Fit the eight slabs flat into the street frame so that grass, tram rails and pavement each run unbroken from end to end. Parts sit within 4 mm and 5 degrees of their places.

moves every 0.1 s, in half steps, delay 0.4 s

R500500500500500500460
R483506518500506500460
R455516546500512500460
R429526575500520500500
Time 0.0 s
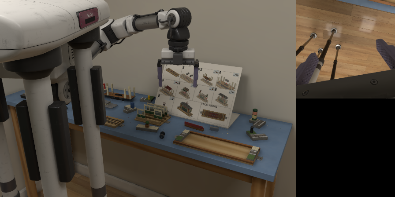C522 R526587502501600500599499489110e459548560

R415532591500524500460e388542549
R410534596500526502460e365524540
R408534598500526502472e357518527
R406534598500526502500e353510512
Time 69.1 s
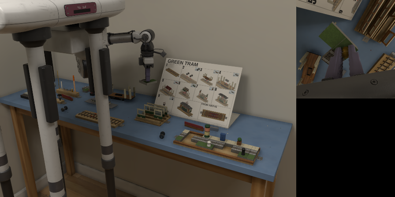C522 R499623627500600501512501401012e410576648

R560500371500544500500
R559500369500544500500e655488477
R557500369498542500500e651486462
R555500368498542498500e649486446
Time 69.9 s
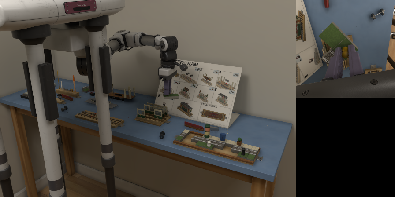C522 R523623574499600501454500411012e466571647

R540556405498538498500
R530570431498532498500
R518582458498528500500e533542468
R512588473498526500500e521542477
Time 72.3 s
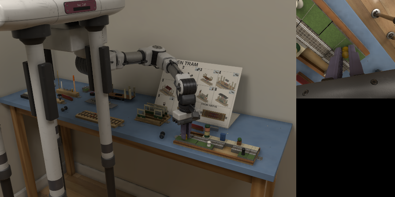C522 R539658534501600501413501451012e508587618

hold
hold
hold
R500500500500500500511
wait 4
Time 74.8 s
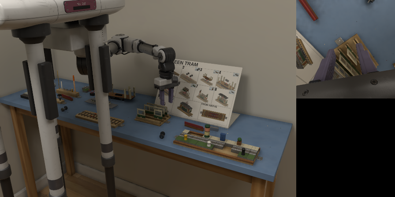C522 R520636580501600500419501442039e462576649

R416500613502492500500e345502468
R412500611500492500500e355504456
R408500608500490500500e368502445
R405500604500490500500e379502441
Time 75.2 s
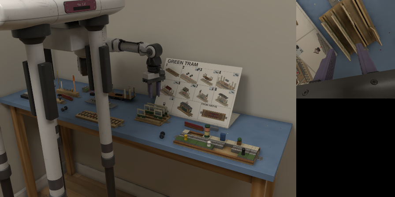C522 R504636607501600500423500436039e429577652

R399500599502492502500e390502436
R397498599502492500500e400498432
R394504594500492500500e413506431
R394500596500492500500e428500435
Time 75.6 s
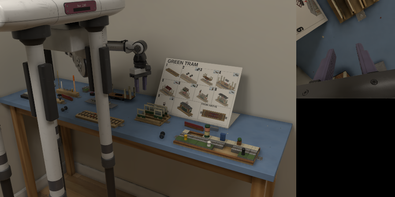C522 R486637630501600500427501432039e399578644

R394498594500492500500e440498441
R394500594500490502500e452502451
R396500597500490502500e465500461
R397504599502492502500e478500473
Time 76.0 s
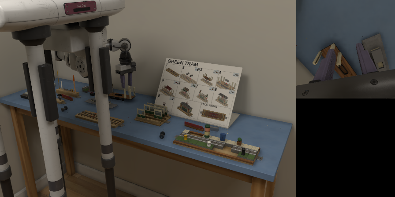C522 R468637647501600500430501428039e378579630

R403502604502492500500e484502482
R408500608502492500500
R419504616500492500500
R437510622500492500500e531502539
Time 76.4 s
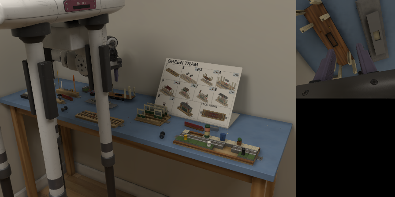C522 R444637668500600499435500424039e368579620

R469510621502492500500e551500558
R497510607502492502500e560500563
R511506566e545502543
R508502529e520500519
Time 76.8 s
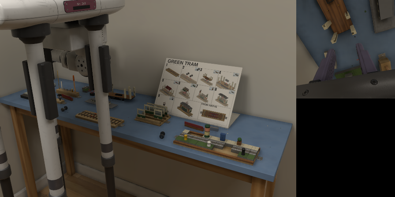C522 R426637690501600499440500420039e368580619

Re502500502
hold
hold
hold
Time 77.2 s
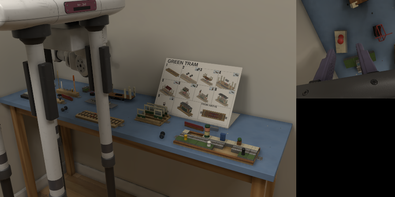C522 R423639707500600499443499418039e378581629

R507528509500496500500
R510558518500492500500
R510580516500490500500e515538510
R505580509502492500490e509536505
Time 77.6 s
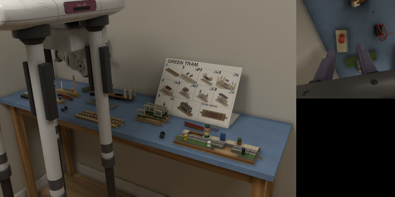C522 R424639708500600500443500418039e378581630

R502566502e504530501
R500552500e504526501
R500530500e502514500
R500512500
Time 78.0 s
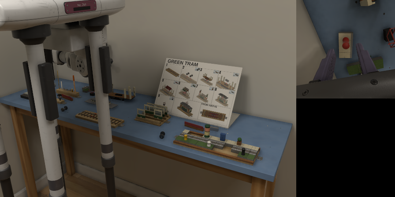C522 R425650710500600500447499415039e381585632

hold
hold
hold
hold
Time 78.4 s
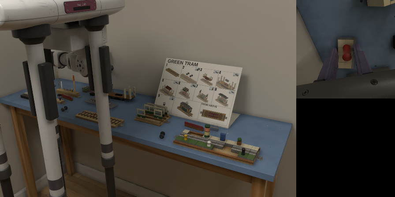C522 R425659710500600500448500415029e381590632

R500460500500500500510
R500422500
R500396500e492448497
R500404500e498448502
R500436500
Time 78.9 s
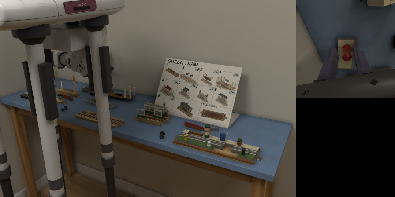C522 R425659710500600500448500415029e381590632

R500476500498500500500
R500498500
hold
hold
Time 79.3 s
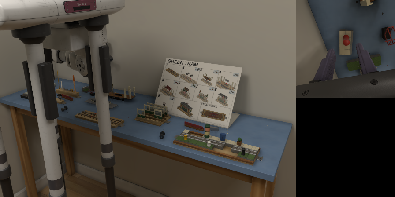C522 R425642710500600501448501415039e380582632

hold
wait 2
R500530500
R498560500
R498582500
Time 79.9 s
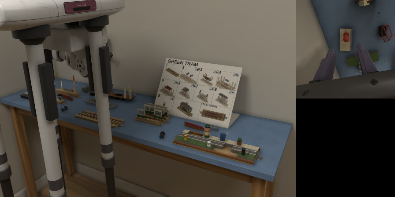C522 R425639710500600500448500415039e380580632

R498578500500500500490e502538498
R500566500e504528501
R500552500e504520501
R500530500
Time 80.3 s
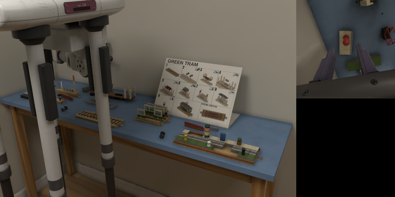C522 R425644710500600500448500415039e380584632

hold
R500500500
hold
hold
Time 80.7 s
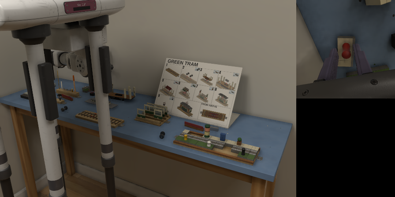C522 R425659710500600500448500415029e381590632

hold
hold
R500500500500500500471
hold
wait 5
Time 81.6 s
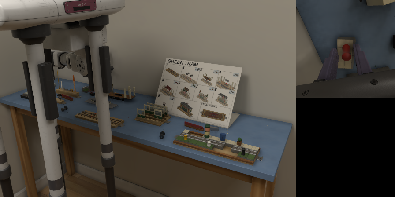C522 R425659710500600500448500415029e381591632

hold
R500460500
R500420498
R505390493e490444497
R515390482500498500500e490442497
R536406457e487450490
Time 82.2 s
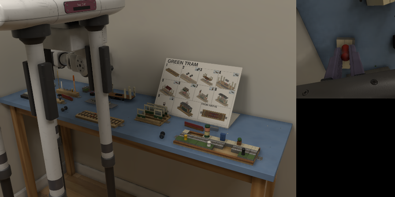C522 R425659710500600500448500415014e381591632

R559430427498496500500e482462483
R576460404498496500500
R586478393498494500500
R590494387498494500500e493494493
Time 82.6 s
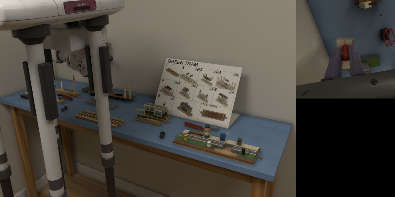C522 R426641709500600500448500414014e379582631

R590500387498494500500
R590502387
R590502387500496500500e520500517
R590502387500494500500e529496524
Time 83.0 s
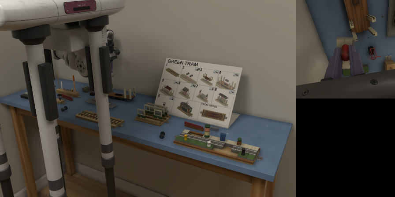C522 R440631692500600501451501413014e376577628

R590502387498494500500e540492532
R592500388498496500500e549494539
R592502388498496500500e560492545
R592500388500494500500e574490549
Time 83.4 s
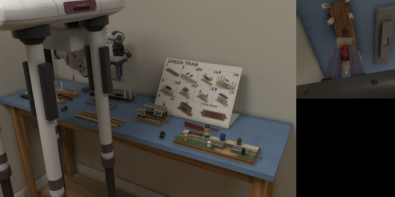C522 R458630670500600501454501411014e377576629

R590500387e586494552
R588500387500496500500e600492552
R588500389498496500500e610488550
R586502389498494500500e627486542
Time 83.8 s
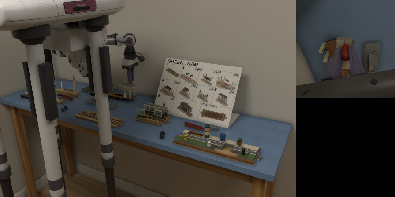C522 R476630648500600500457500410014e386574636

R588500389500494500500
R588500389500494498500
R588500389500494498500
R586498389e660488498
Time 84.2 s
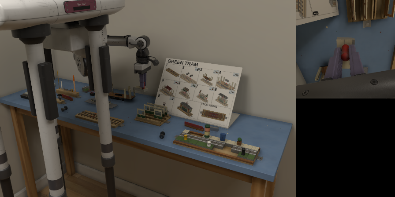C522 R494631625500600500460500408014e406572646

R586500387500496500500e664486484
R586500387500494500500e660486470
R586500387e653496459
R586498387500496498500e645498447
